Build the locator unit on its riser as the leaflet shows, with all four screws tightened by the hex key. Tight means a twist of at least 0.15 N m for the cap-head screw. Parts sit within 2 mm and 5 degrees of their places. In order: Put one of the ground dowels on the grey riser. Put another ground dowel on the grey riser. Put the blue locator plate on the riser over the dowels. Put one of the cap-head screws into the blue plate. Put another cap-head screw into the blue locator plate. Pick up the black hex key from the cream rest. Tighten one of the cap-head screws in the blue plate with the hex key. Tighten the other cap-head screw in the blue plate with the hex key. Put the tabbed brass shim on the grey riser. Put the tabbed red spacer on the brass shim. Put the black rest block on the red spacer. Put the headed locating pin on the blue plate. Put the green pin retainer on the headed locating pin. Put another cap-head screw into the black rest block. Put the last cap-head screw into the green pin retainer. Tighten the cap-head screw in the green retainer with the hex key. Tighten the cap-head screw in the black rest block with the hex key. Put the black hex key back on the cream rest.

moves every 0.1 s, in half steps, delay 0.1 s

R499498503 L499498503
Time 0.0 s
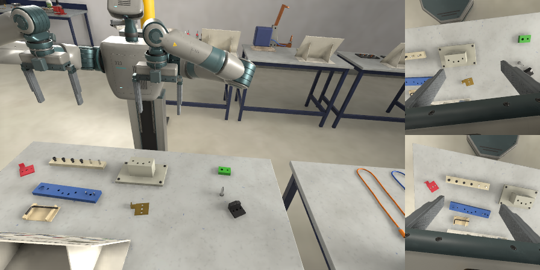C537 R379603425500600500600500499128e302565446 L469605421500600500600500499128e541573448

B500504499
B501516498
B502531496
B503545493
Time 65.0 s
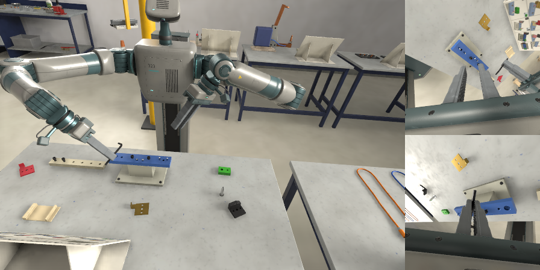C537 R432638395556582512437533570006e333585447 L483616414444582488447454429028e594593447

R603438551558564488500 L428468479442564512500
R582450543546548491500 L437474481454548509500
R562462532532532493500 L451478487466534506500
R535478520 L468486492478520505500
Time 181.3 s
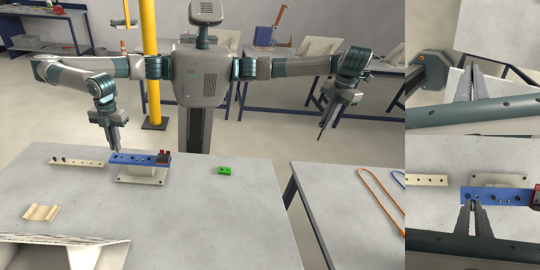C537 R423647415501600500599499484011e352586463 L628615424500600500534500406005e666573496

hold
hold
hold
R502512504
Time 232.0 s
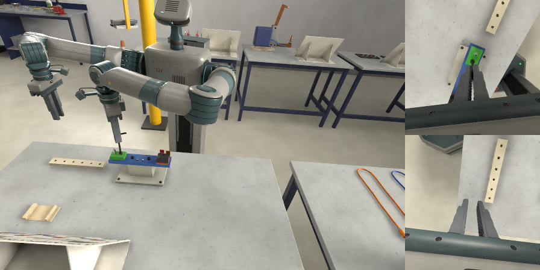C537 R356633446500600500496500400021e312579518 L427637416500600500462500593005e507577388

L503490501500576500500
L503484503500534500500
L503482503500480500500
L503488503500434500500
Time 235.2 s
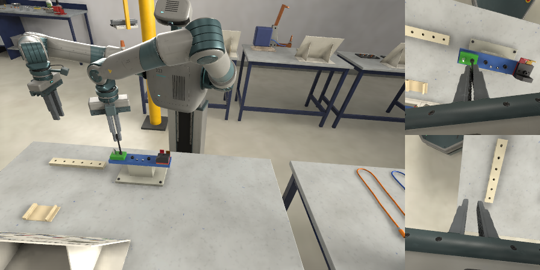C537 R356633446500600500496500400021e312579518 L427635415500600500593500537005e506537405

L503502501
hold
hold
L503498503
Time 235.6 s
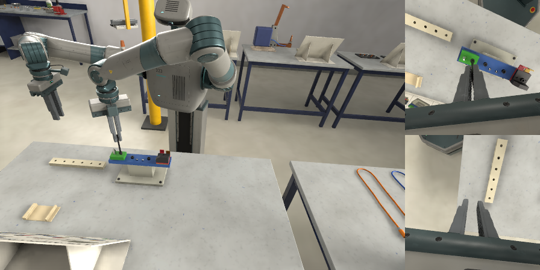C537 R356633446500600500496500400021e312579518 L427636415500600500589500546005e506536405

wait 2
L503500501
L503502501
L503506501
L503510501
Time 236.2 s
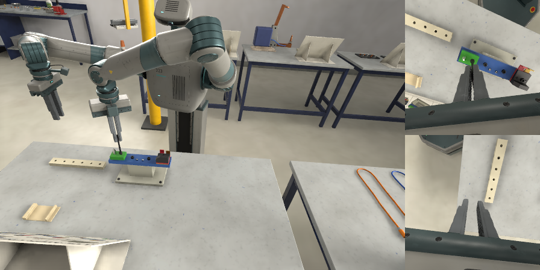C537 R356633446500600500496500400021e312579518 L427636415500600500589500546005e506537405

hold
hold
hold
hold
L503498503500542500500e499514492
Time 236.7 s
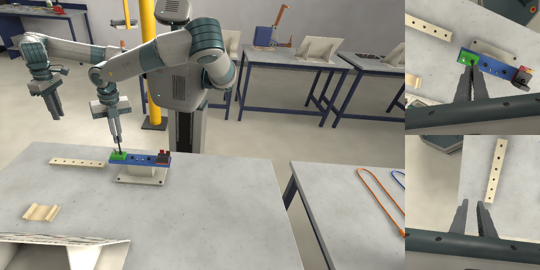C537 R356633446500600500496500400021e312579518 L427637415500600500589500546005e506537405

L501498502500584500500
L501498502500620500500
L501498502500630500500e505554465
L501498502500632500500
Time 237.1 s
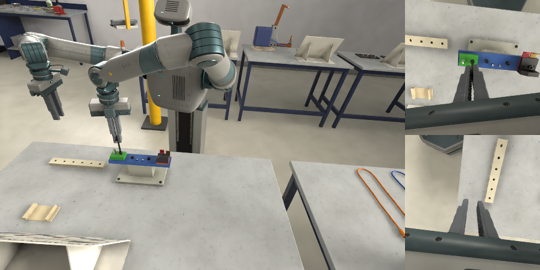C537 R356633446500600500496500400021e312579518 L427637415500600500599500511005e506541402

L502498504500632500500
L502498504500632500500e503550472
L502498504500634500500
L502498504503634501500e504544479
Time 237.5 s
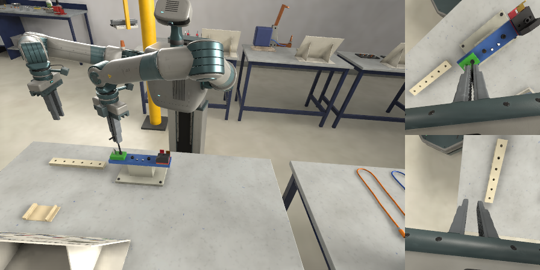C537 R356633446500600500496500400021e312579518 L427637415500600499579499439005e507549397

L502498504503634501500
L502498504502632499500
L502498504500634500500e499544483
L503500503500634500500
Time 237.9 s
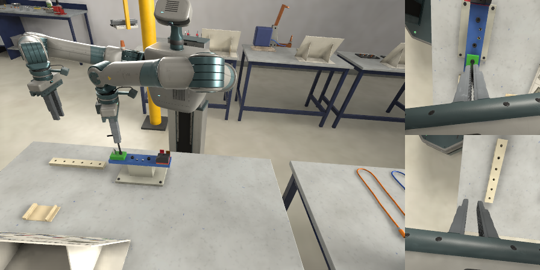C537 R356633446500600500496500400021e312579518 L427637416500600500514500401005e508556394

L503500503501634502500
L503500503501632502500e498542486
L503500503501632502500
L503500503500634500500e498534490
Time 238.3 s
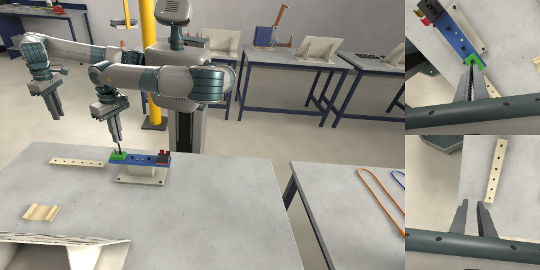C537 R356633446500600500496500400021e312579518 L427637416500600500441500419005e508563391

L503500503500634500500
L503500503500634500500
L503500503502634499500e500532491
L505500502503634501500
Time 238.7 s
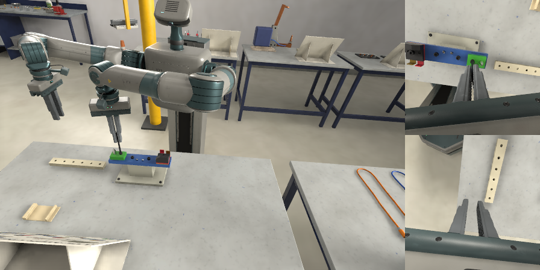C537 R356633446500600500496500400021e312579518 L427637416500600499401500484005e508568390

L505500502503634501500
L505498502500632500500
L505498502500632500500e498528495
L503498503500634500500
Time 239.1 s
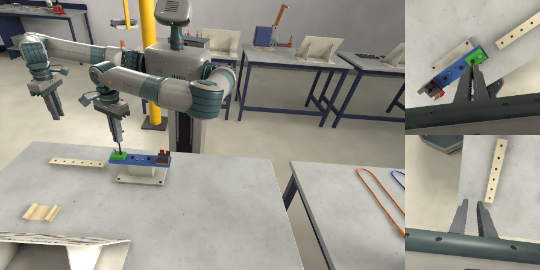C537 R356633446500600500496500400021e312579518 L427637416500600500418500557005e508574389

L503500501502632499500
L503498501502624499500e494526496
L503498501502610499500
L503490501500576500500
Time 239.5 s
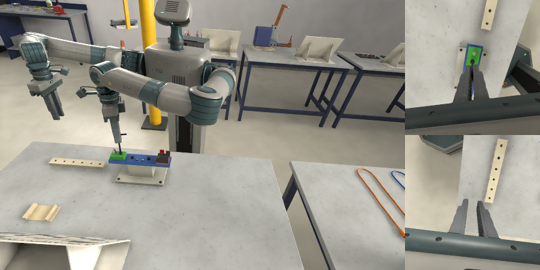C537 R356633446500600500496500400021e312579518 L427637416500600500480500598005e507578388

L503484503500536500500
L503482503500480500500
L503488503500434500500
L503494501500396500500e503480503
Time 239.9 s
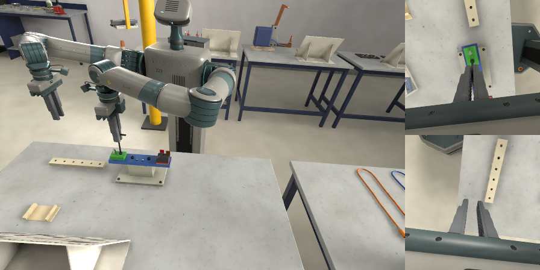C537 R356633446500600500496500400021e312579518 L427636416500600500509500600005e507578388

L503498501500376500500
L503498501500366500500e504472505
L503498503500362500500
L502498504500360500500e505466507
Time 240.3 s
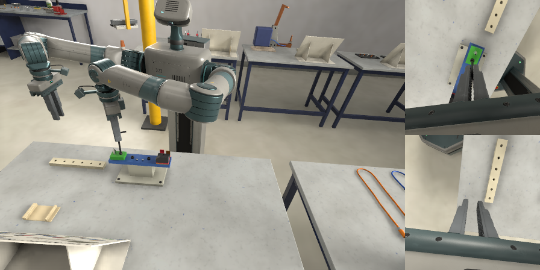C537 R356633446500600500496500400021e312579518 L427635416500600500447500585005e507574388

L502498504500360500500
L501496502498360501500
L501498502500360500500
L501498502500360500500e500468509
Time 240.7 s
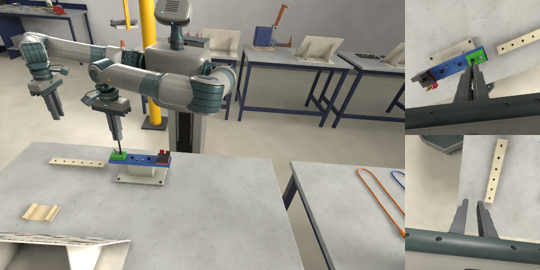C537 R356633446500600500496500400021e312579518 L427635416500600500402500520005e508569390

L503498501500360500500
L503496501500360500500
L501498502500360500500e499462513
L502498499500360500500
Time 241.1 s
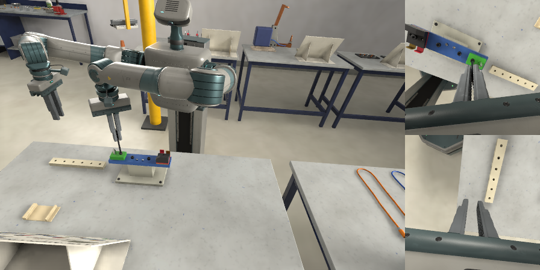C537 R356633446500600500496500400021e312579518 L427635416500600500418500443005e508563391

L500498500500360500500
L503496501500360500500e498462516
L503498501500360500500
L503498501500360500500e495458519
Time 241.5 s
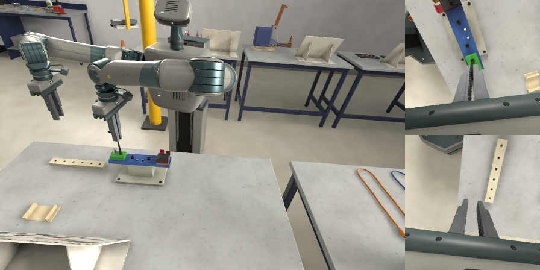C537 R356633446500600500496500400021e312579518 L427635416500600500485500401005e508557394

L502498499500360500500
L504498498500360500500e495454524
L504498498500360500500
L504496500500360500500
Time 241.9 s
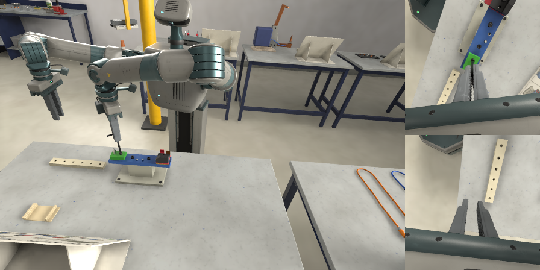C537 R356633446500600500496500400021e312579518 L427635415500600500561500421005e508549397

L505496502500360500500e491450530
L505498502500360500500
L504498500498364501500
L503498501498388501500e488458532
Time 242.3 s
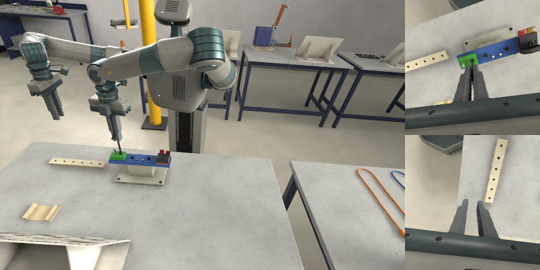C537 R356633446500600500496500400021e312579518 L427635415501600500600500490005e507540402

L503498501500418500500
L503500501501452502500
L503502501
hold
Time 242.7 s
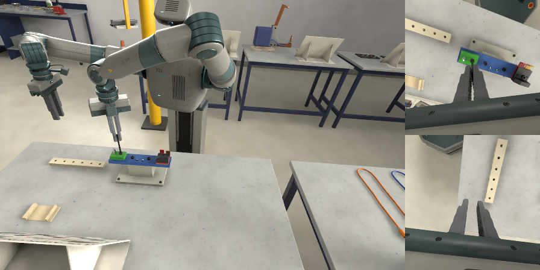C537 R356633446500600500496500400021e312579518 L427635415500600500590500543005e505535407

hold
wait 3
L503500503
L502500504
hold
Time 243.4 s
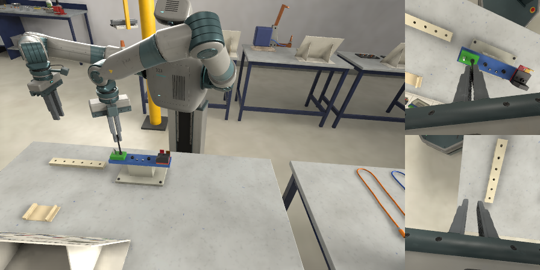C537 R356633446500600500496500400021e312579518 L427636415500600500589500546005e505534407

hold
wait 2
L504500500
L504502500
L504506500
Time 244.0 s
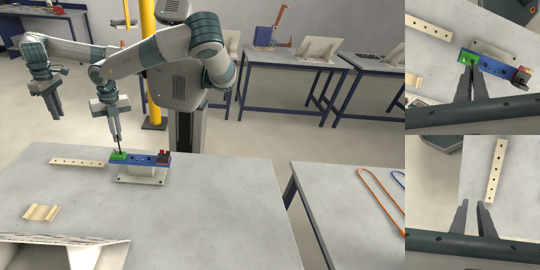C537 R356633446500600500496500400021e312579518 L427636415500600500589500546005e505534407

L503508501
hold
L503504501
hold
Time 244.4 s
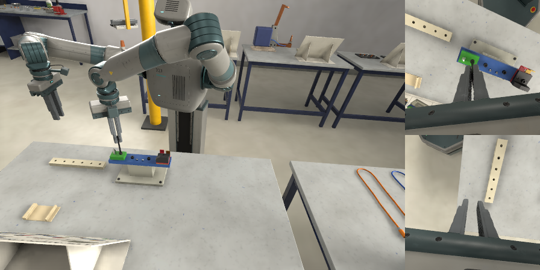C537 R356633446500600500496500400021e312579518 L427637415500600500589500546005e505535406

hold
L502498504500542500500
L502498504500586500500e503534477
L500498504500620500500
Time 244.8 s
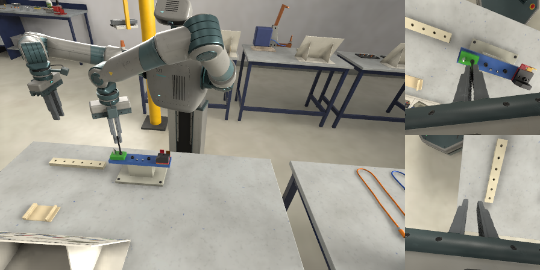C537 R356633446500600500496500400021e312579518 L427638415500600500593500537005e505536406

L502498504500630500500
L502498504501632502500e508556464
L502498504503632501500
L500498504503634501500
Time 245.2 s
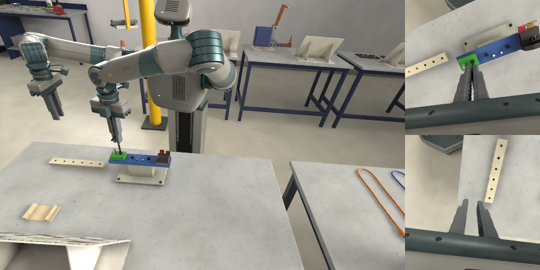C537 R356633446500600500496500400021e312579518 L427638415500600499593500464005e506543401

L500498504502634499500e501552473
L500498504500634500500
L502498504501632502500
L502498504501632502500e502546480
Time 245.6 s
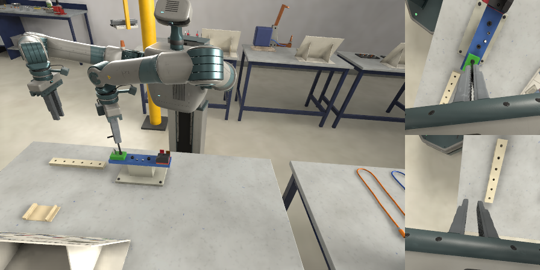C537 R356633446500600500496500400021e312579518 L427638416501600499541499409005e507551396

L502498504503632501500
L502498504503634501500e499544483
L502500504501634502500
L502500505501634502500e503538486
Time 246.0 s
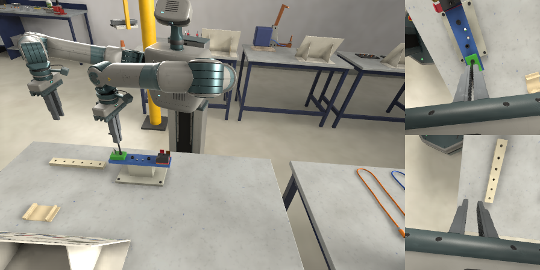C537 R356633446500600500496500400021e312579518 L427638416501600500466500406005e507558393

L502500505501634502500
L502500505501634502500
L502500504502634499500e497540488
L502500504502634499500
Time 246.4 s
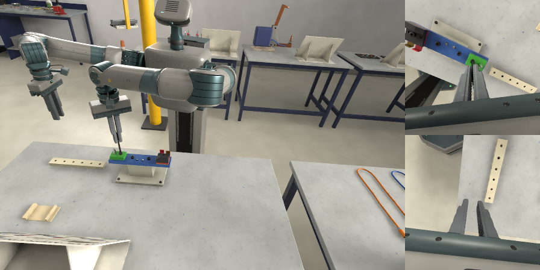C537 R356633446500600500496500400021e312579518 L427638416500600499410500456005e508564391

L503500503502634499500
L503500503501634502500e500534491
L503500503501632502500
L503500503501632502500
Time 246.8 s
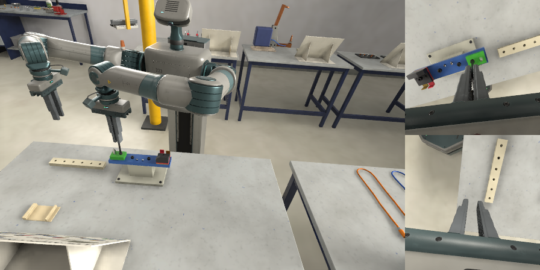C537 R356633446500600500496500400021e312579518 L427638416501600500405501531005e507570390

L503500503503634501500e501530493
L503500501503634501500
L503498501503632501500
L503498501500624500500
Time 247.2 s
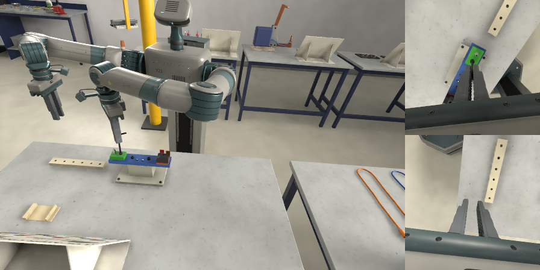C537 R356633446500600500496500400021e312579518 L427638416500600500454500589005e507574389

L503498501500610500500
L501490502501576502500
L501484502501534502500
L502482504501480502500e499486503
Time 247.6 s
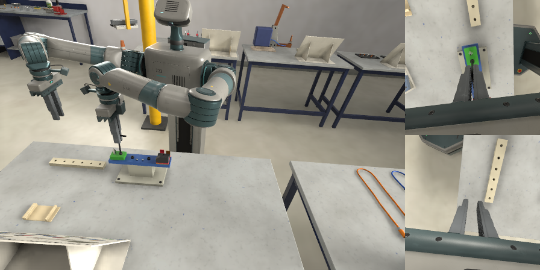C537 R356633446500600500496500400021e312579518 L427637416500600500510500599005e507579388

L502488504501434502500e502476504
L503494503500398500500e500476504
L504498500500376500500
L503498501500366500500e502474505
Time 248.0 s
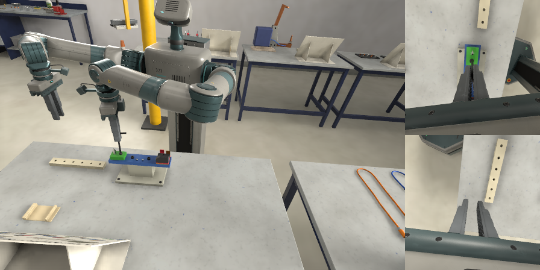C537 R356633446500600500496500400021e312579518 L427636416500600500473500596005e507575388

L503498501500362500500
L503498503500360500500
L502496504500360500500e501466508
L502498504500360500500
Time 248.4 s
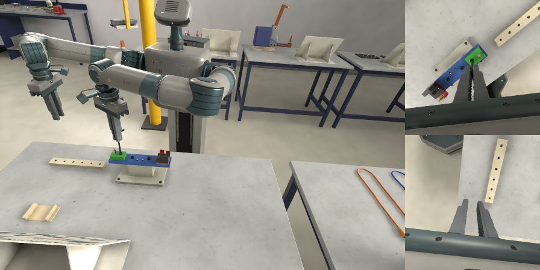C537 R356633446500600500496500400021e312579518 L427636416500600500412500548005e508571389

L501496502500360500500
L501498502500360500500e500468509
L502498499500360500500
L503498501500360500500
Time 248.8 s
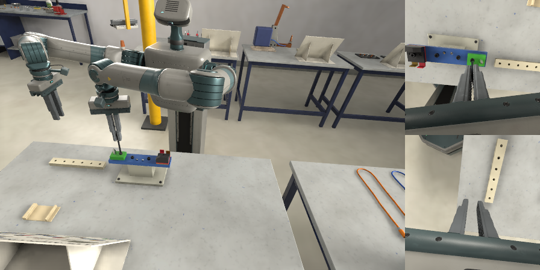C537 R356633446500600500496500400021e312579518 L427636416500600500405500470005e508565391

L503498501500360500500e497464514
L501498502500360500500
L500498500500360500500e496460517
L502498499500360500500
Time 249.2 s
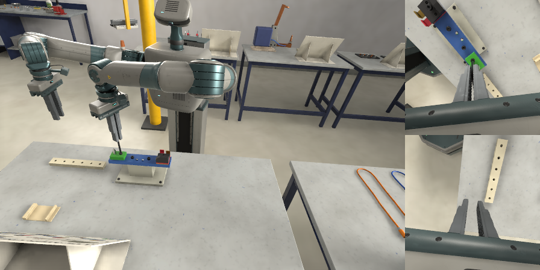C537 R356633446500600500496500400021e312579518 L427636416500600500456500410005e508559393

L502496499500360500500e495456519
L504498500500360500500
L503498501500360500500e495454524
L503498501500360500500
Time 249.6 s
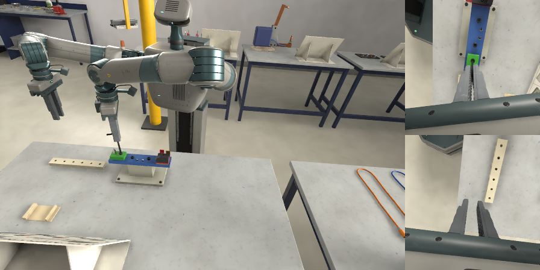C537 R356633446500600500496500400021e312579518 L426636416500600500535500406005e508552396

L503496501500360500500e492452527
L504496500500360500500
L504496500500360500500e490450533
L504498500500360500500
